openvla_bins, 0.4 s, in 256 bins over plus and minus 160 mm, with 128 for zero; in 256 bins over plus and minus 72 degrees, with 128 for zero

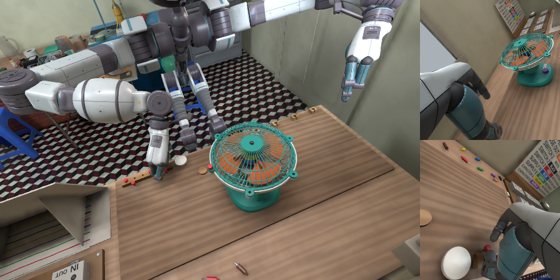R -173 113 776, -5 67 74, -18 72 -67, 10, tips 24 37 133, 26 80 135, 9 54 92. L 392 -147 600, 6 78 63, 43 -58 69, 38, tips 22 -18 153, 22 -98 155, 9 -54 92. Base. Camera 1454, -13 -67 -73

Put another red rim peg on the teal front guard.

128 131 131 128 128 128 20 128 128 128 128 128 128 128 128 128 128 128 128 128 128 128 82 128 128 128 128 128 128 128 128 128 128 128 128
